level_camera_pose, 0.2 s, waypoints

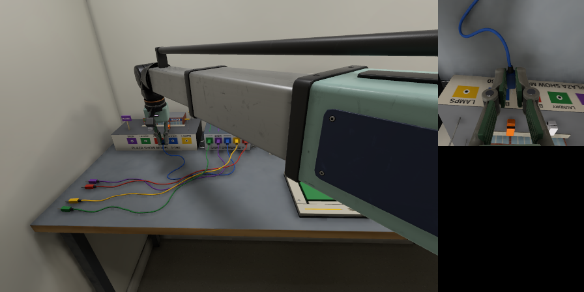R -213 341 656, -1 100 8, -100 0 -9, 11. Base. Camera 421, -2 49 87, 100 3 0
R447585414499600508400500491011 B500500500

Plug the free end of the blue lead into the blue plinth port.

R450589416500600508400500503000
